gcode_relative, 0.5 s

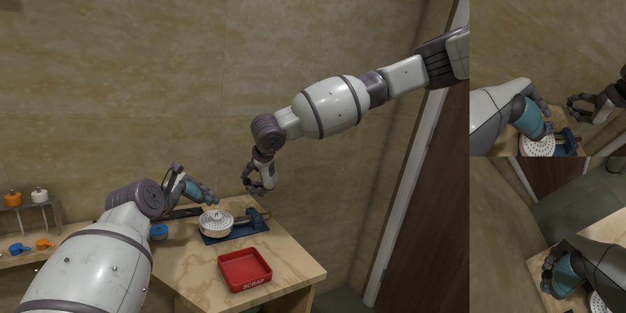R 691 -341 116, 82 6 -58, -50 -43 -75, 18, tips 22 39 153, 33 77 154, 9 78 154. L 625 -154 133, -12 -86 -50, -99 17 -4, 2, tips 22 -42 152, 24 -74 154, 9 -54 92. Base. Camera 98 157 476, 76 -56 -33, -57 -82 6

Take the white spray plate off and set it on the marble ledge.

T1 G91 G1 X0.1 Y0.1 Z0.4 A0.0 B0.0 C0.0 S3.5
T2 G91 G1 X-0.1 Y-5.4 Z-26.4 A0.0 B0.0 C0.0 S28.5
T2 M100 (thumb) -0.4 21.4 1.9
T2 M100 (index) -2.9 -21.0 1.8
T2 M100 (middle) -0.5 -0.1 1.8
